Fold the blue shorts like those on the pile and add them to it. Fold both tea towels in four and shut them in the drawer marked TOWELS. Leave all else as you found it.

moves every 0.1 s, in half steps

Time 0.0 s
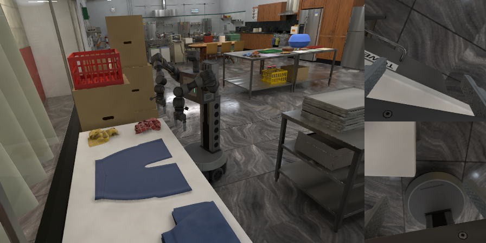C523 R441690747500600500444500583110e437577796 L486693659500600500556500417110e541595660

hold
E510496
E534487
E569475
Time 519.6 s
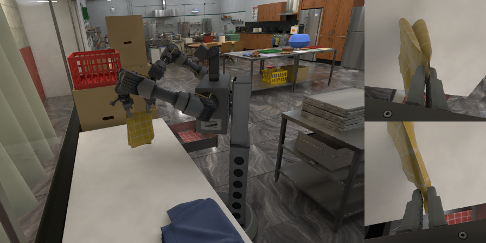C523 R434636610480597516455476586009e478548649 L406636595501596528455475586005e435564521

R500500500
hold
hold
hold
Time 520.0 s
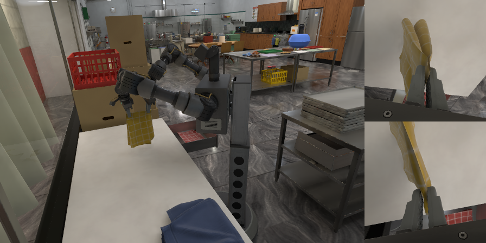C523 R434636610480597516455476586009e477548649 L406636595501596528455476586005e435564521

hold
hold
hold
hold
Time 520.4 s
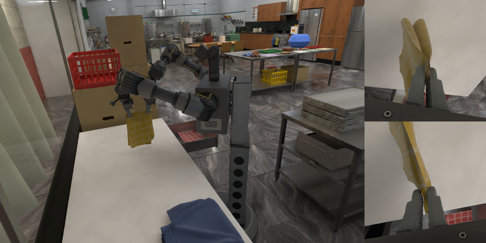C523 R434636610480597516455476586009e477548649 L406636595501596528455476586005e435564521

hold
hold
hold
hold
hold
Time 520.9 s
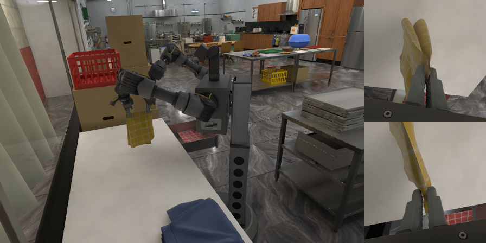C523 R434636610480597516455476586009e477548649 L406636595501596528455476586005e435564521

hold
R479490542 L479490542
R465482569 L465482569
R494484515 L494484515
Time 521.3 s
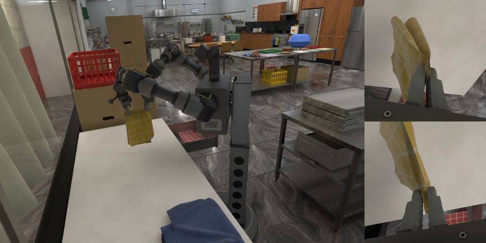C523 R430634618480597516455476586009e478547654 L402634603502596528455476586005e436564530

R533494444 L533494444e507488422
R515496469502498502500 L513494469
R474496537e502498534 L472496537
R484500525 L486500525
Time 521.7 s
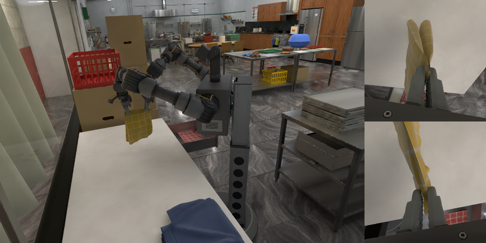C523 R430633614479596518454474585009e478547653 L402633600502596530455474585005e436563529

R524508472 L526506471496500501500
R517504493 L515502492
R479494546 L475492547
R474506539 L474506537
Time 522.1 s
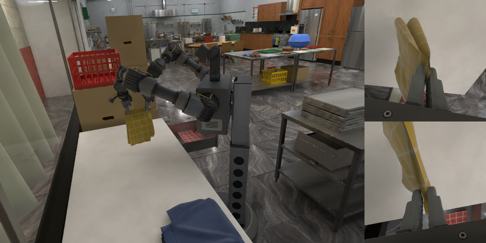C523 R430633617479596517454475585009e478547654 L402633602501596529455475586005e436563530

R502524498 L501522496
R517520469e498502466 L519520468
R517502465 L517504467
hold
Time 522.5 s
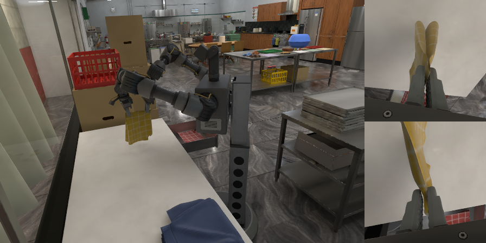C523 R432636613479596517454476586009e477548651 L404636598501596528455475586005e435565526

hold
hold
hold
hold
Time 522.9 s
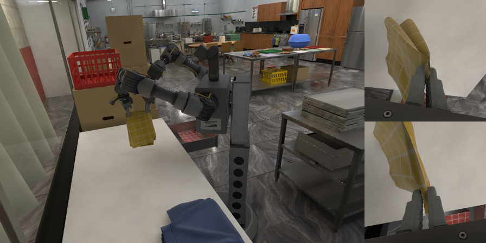C523 R432636614480597516454476586009e478548651 L404637600501596527455476586005e435565526

hold
R503498495
R502498498 L502498498
R502498498 L502498498
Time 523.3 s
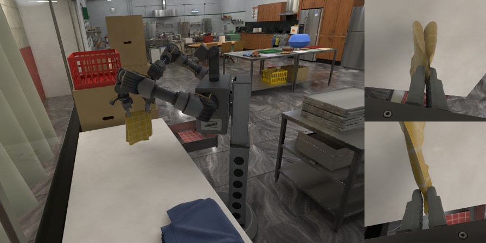C523 R432636613480597516454476586009e478548651 L404636598501596528455476586005e435565525

hold
L501498496
hold
hold
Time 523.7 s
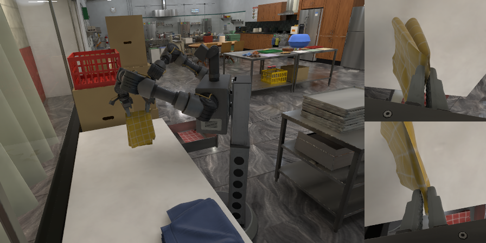C523 R432636612480596516454476586009e478548651 L404636598501596528455476586005e435565524

hold
hold
hold
hold
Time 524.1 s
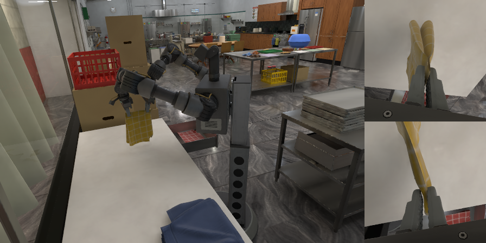C523 R432636613480597516454476586009e478548651 L404636598501596528455476586005e435565524

hold
hold
R500500500
hold
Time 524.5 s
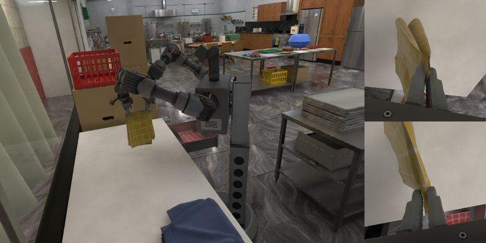C523 R432636613480597516454476586009e478548651 L404636598501596528455476586005e435565524

hold
hold
hold
hold
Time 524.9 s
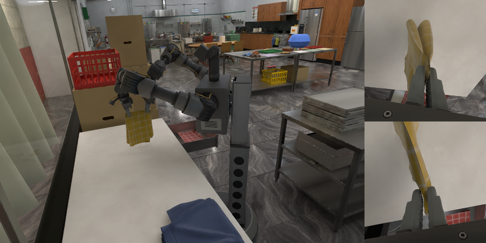C523 R432636613480597516454476586009e478548651 L404636598501596528455476586005e435565524

hold
hold
hold
hold
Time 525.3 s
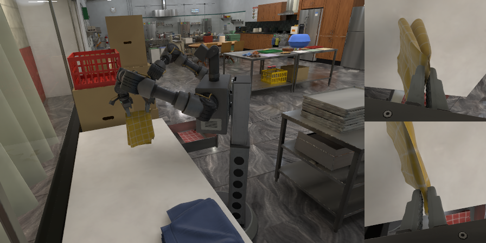C523 R432636613480597516454476586009e478548651 L404636598501596528455476586005e435565524

hold
hold
hold
hold
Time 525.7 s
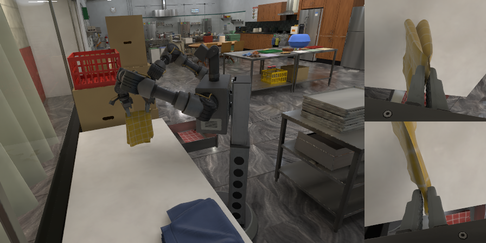C523 R432636613480597516454476586009e478548651 L404636598501596528455476586005e435565524

hold
hold
hold
hold
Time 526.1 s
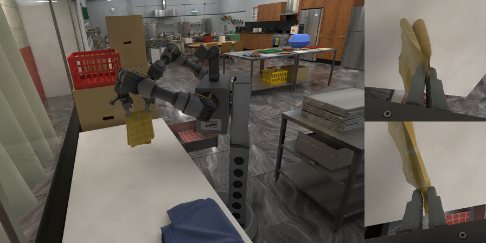C523 R432636613480597516454476586009e478548651 L404636598501596528455476586005e435565524

hold
hold
hold
hold
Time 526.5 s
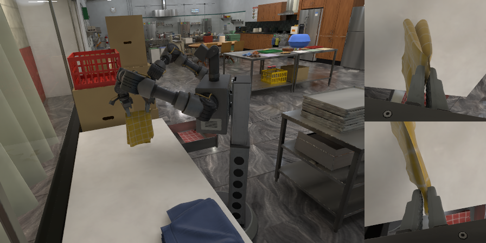C523 R432636613480597516454476586009e478548651 L404636598501596528455476586005e435565524

hold
R469472558 L471474557e524460581
R438446616 L438448616e548444666
R453452599 L451450597
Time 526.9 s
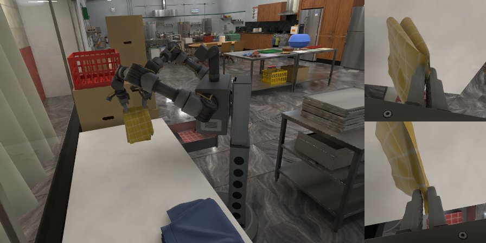C523 R425629625480597517454476586009e479546657 L397630610502596528455476586005e439559539

R513500496 L513496496e495502470
R564536382 L562534384e465526335
R582548318 L578544319
R546528377 L542526375
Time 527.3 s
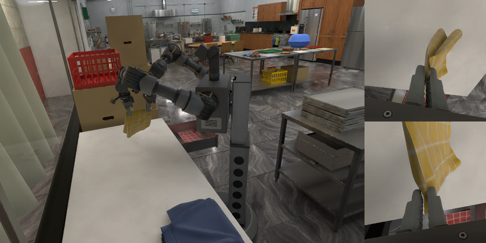C523 R436636606479596517454475585009e478547648 L408635592500596528455475586005e437561521

R487494508 L487494504e504492534
R439462636 L443464633e515470652
R425456701 L429456696e531474700
R461474658 L461472656e522494620
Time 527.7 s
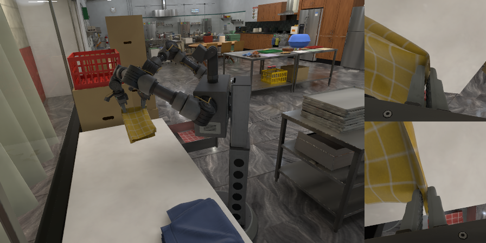C523 R424629622480597517454476585009e480545662 L396630607503596529454475586005e441558543

R521506531 L520502533e483514446
R566532394 L562532395e455520297
R574542292 L570540292
R536534305 L534538302
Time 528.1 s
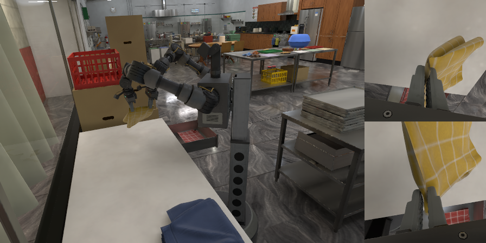C523 R438634617479597513455479587009e478547647 L410633603499597524456478587005e437562521

R476508409 L475516403
R429476536e513470624 L432484530505498495500e508466665
R421458643e517464659 L426462638e522456736
R446454714e519474629 L448450711e537474725
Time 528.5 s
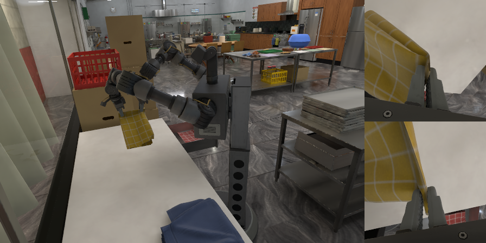C523 R422630607481596522453472584009e479546653 L394631592504594533453472584005e439559533

R511496668 L511490670e506508578
R566542571 L566536573e459536383
R570556483494502503500 L564550480e437530281
R526532433 L518528424502502500500e454522313
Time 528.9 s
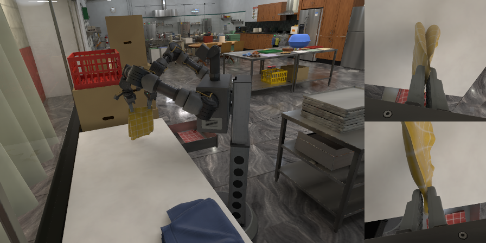C523 R434636631478597512456480587009e479547666 L407635618499597523456479587005e438564542

R482498393 L475504387510500496500
R470502373513498496500 L464512364
R471506381 L471514377
hold
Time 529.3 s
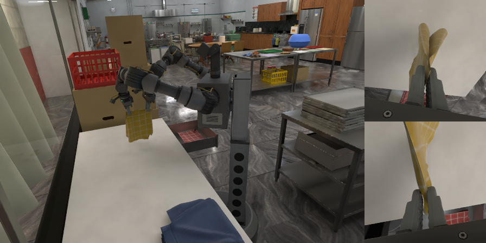C523 R431636613480597517454476586009e476550640 L403637599501596528455475586005e435567517

L491500481
R503492552 L507488552
R521494606 L523486606
R532502625 L534496622
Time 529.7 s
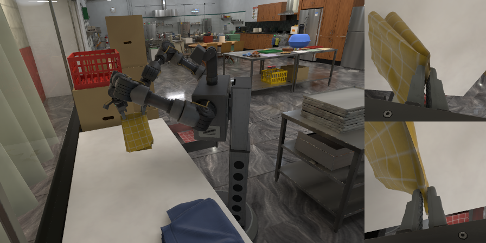C523 R428636605480596520454473584009e478548660 L400636590502595532453473584005e436564534

R529502609488502502500
R514502563
R500502502
R479492436 L476496431
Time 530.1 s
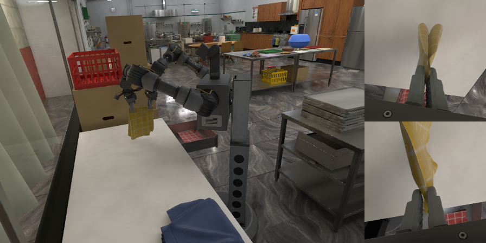C523 R434636631479597511456481588009e478548660 L406635616499597523456479587005e436564535

R475496391
R474504385514498498500 L472512383
hold
R482502466
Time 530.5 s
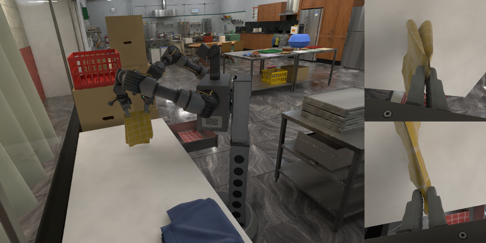C523 R430637608480596519454474585009e476550641 L401637593502595530455474585005e435567518

L501494528
R516492587 L518486588
R530502611 L530494611
R529504607488502504500
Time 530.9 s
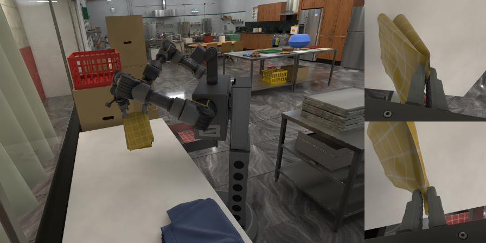C523 R429636610480596518454474585009e478548663 L402636596501595530454474585005e437564538

L517498570
hold
R486496464 L483498458
R477492409510498498500
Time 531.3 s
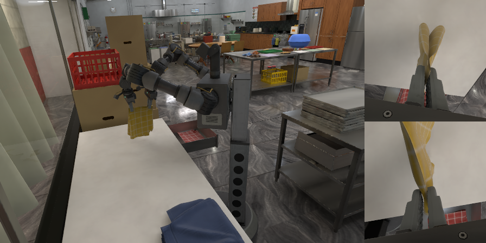C523 R434635629479597512456480587009e478548656 L406634615500597523456479587005e435564532

R477502390 L473510389511498496500
hold
hold
R493498509 L497498509
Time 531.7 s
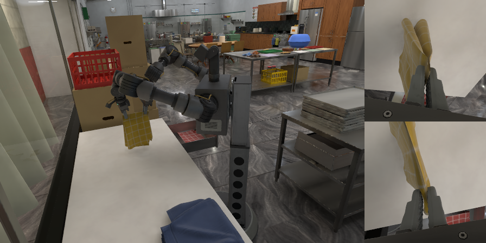C523 R428636605480596520454473584009e477549645 L400637590502595532454473584005e435566522

R511492569 L515488568
R524500599 L528494597
R528504599 L528498599
hold
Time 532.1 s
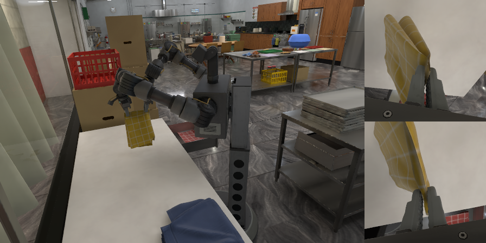C523 R431636616479596516455476586009e479548665 L403636602501596528454476585005e437564539

R505502530 L502500524
R490498475
L477498421
R479502402 L477510400
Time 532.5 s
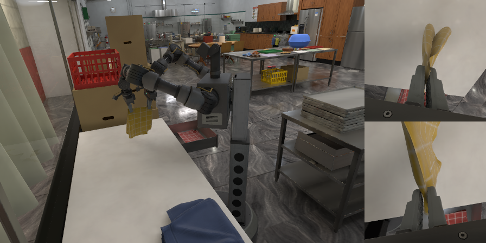C523 R433636625479597513455479587009e477548652 L405635610500597524456478587005e435565528

L479510412
hold
L497498509
R513494565 L515490564
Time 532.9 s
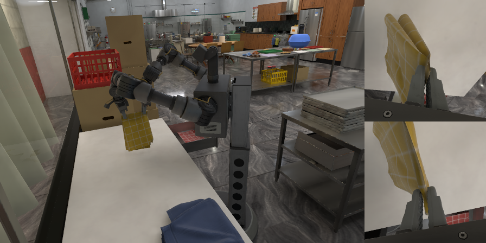C523 R427635605480596520454473584009e477548651 L400636590502595532454473584005e435565526

L524494587
R521504584 L523498583
hold
R502500512
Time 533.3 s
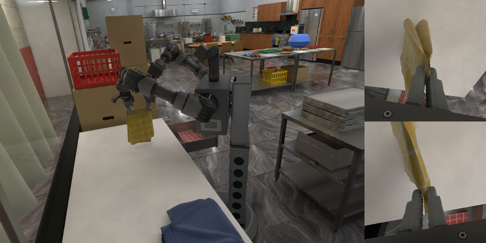C523 R432637624479597513455478587009e478548663 L405636609500597525455478586005e436564537

L485498458
R483496422
R482504420 L482508418
hold
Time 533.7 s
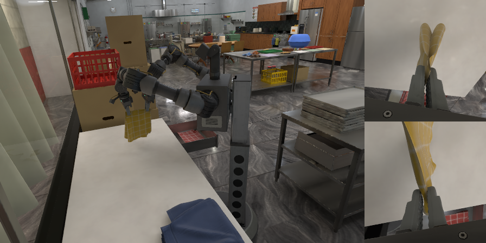C523 R431636614479596517455475586009e477549648 L403636599501596528455475586005e435565524

hold
R507496541 L509494541
R517500570 L519496568
R519504570 L519500570
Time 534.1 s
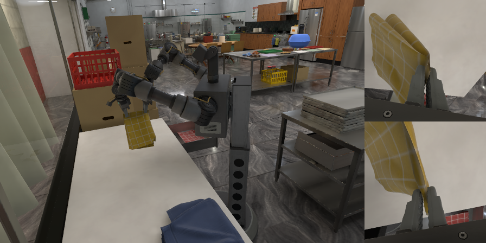C523 R430636613479596517454475585009e477548658 L402636598501596529454475585005e436564533

hold
hold
R492496463 L488498461
R487498437 L483502436
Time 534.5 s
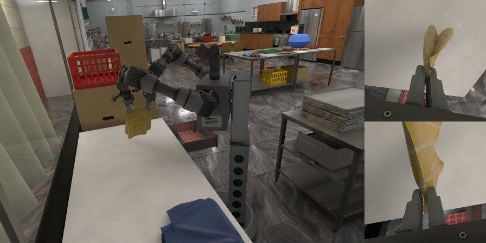C523 R432636622479597514455478586009e477548654 L404635607500597526455477586005e435565530

R488502443 L488508441
hold
hold
R512500547 L512496547
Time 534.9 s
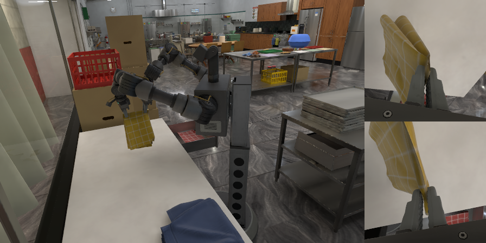C523 R429635611480596518454474585009e477548653 L401636596501596530454474585005e435565528

L514498550
R509502529
hold
R492500465 L490502463
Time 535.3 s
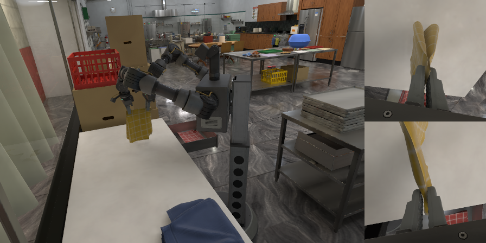C523 R431636620479597515455477586009e477548655 L404635605500597526455477586005e435564530

L491504461
R497500480
hold
R506500523
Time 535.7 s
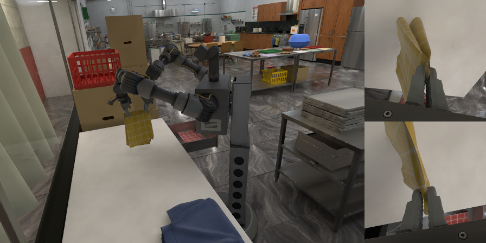C523 R430636615479596517454475586009e477548653 L402636600501596528454475585005e435565528

R505500517 L505498517
hold
L496500487
hold
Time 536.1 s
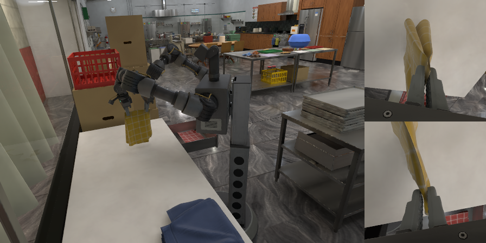C523 R430636615479596517455476586009e477548653 L402636600501596528454476586005e435565529

hold
hold
hold
hold
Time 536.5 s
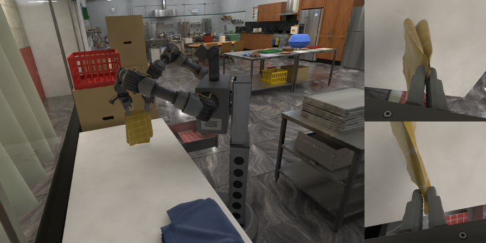C523 R431636616479596516455476586009e477548653 L403636602501596527455476586005e435565529

hold
hold
hold
hold
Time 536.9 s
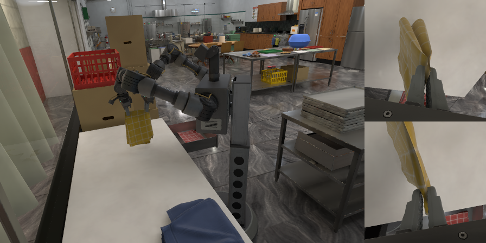C523 R431636616479596516455476586009e477548653 L403636601501596528454476586005e435565529

hold
hold
hold
hold
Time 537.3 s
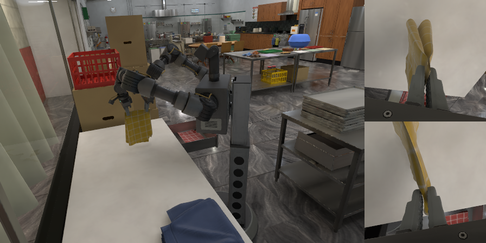C523 R430636616479596516455476586009e477548653 L403636601501596528454476586005e435565529

hold
hold
hold
L500500500
